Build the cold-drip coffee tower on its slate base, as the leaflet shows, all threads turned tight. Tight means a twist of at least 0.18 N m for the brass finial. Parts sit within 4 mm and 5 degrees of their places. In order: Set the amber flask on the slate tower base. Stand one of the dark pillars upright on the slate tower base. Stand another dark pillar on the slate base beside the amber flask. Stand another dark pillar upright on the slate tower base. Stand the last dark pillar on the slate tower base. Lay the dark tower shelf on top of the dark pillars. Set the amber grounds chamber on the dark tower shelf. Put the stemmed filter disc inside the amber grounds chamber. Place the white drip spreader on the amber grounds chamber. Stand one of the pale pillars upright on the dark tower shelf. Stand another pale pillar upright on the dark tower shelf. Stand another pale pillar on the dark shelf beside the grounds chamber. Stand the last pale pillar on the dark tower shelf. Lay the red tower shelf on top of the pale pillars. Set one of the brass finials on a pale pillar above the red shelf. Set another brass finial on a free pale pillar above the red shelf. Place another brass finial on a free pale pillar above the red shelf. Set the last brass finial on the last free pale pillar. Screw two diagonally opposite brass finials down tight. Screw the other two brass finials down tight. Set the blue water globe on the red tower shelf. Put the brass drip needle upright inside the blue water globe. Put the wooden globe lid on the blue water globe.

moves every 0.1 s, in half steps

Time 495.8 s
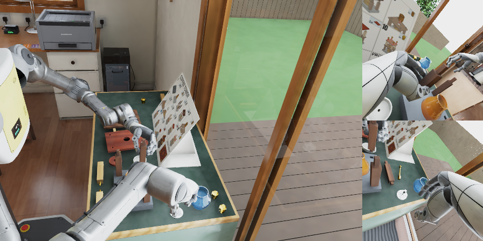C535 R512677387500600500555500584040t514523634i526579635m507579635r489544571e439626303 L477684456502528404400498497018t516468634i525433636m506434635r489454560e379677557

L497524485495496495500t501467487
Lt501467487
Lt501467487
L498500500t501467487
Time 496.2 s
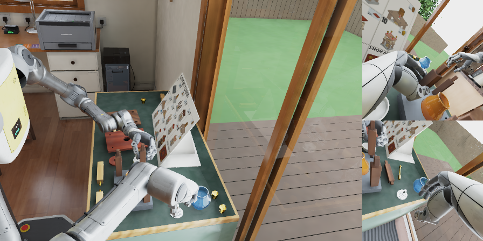C535 R513677387500600500555500584040t514523634i526579635m507579635r489544571e439626303 L477687454504526403400500495018t516468634i525433636m506434635r489454560e377681553

L498500500t500467487
Lt500467487
Lt500467487
L497498504t500467487
R498498502 Lt500467487
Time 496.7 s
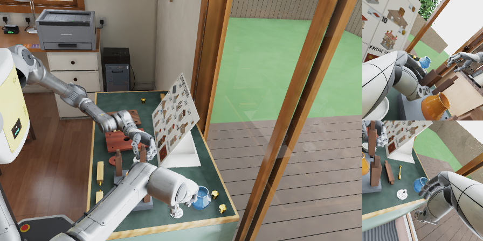C535 R513677387500600500555500584040t514523634i526579635m507579635r489544571e439626303 L477688454504526403400500495018t516468634i525433636m506434635r489454560e377681553

Lt500468487
Lt500468487
Lt500468487
L498500502500498500500t500468487
L496502501500496500500t500468487
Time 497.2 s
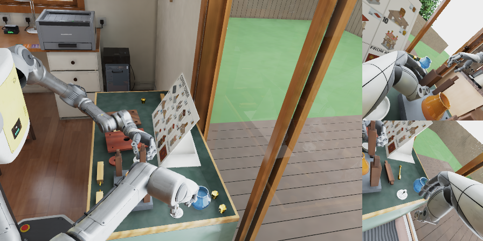C535 R513677387500600500555500584040t514523634i526579635m507579635r489544571e439626303 L477688455505526404400500495018t516468634i525434636m506434635r489454560e377681553

L496504499498492498500t499468487
L498504500498490498500t499468487
L498506502498490500500t499468487
L498506502t499468487
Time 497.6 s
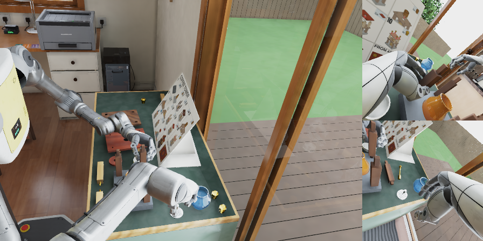C535 R513677387500600500555500584040t514523634i526579635m507579635r489544571e439626303 L477689455511525404401500488018t516468634i525434636m506434635r489454560e372687547

L498510502t499468487
L498510502t499468487
L496510501t499468487
L496510499500496500500t499468487
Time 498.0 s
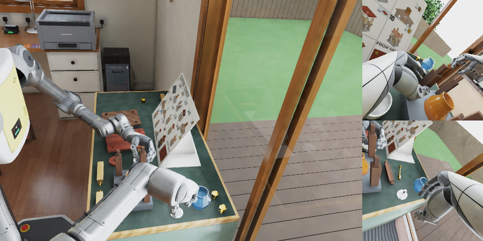C535 R513677387500600500555500584040t514523634i526579635m507579635r489544571e439626303 L477692455512525404401500488018t516468634i525434636m506434635r489454560e371688547

L498512500t499468487
L498510502500496500500t499468487
Lt498468487
Lt498468487
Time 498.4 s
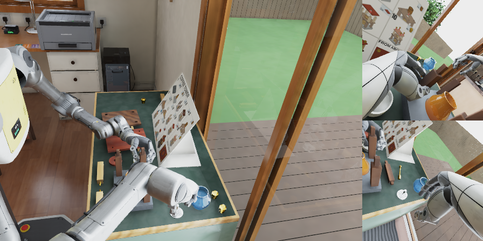C535 R513677387500600500555500584040t514523634i526579635m507579635r489544571e439626303 L477693455514524404401501486018t516468634i525434636m506434635r489454560e369690544

L498502502t498468487
Lt498468487
L498498502t498468487
Lt498468487
Lt498468487
Lt498468487
Lt498468487
Lt497468487
Lt497468487
Lt497468487
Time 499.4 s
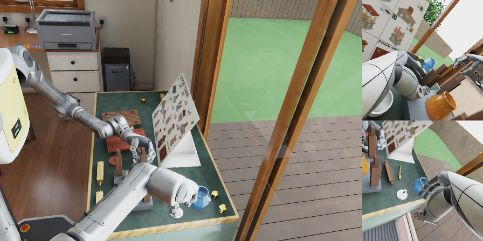C535 R513677387500600500555500584040t514523634i526579635m507579635r489544571e439626303 L477693455514525404401500486018t516468634i525434636m506434635r489454560e369690544

R497498505i500499500m500499500 Lt497474490i498516494m500513494
R491504523498506500500t500503500 L498500502t499490497i499506498m500505498
R484512546498512502500t500500501 L498502502t500501500i500499500m499500500
R478524579497524504500 Lm499499500
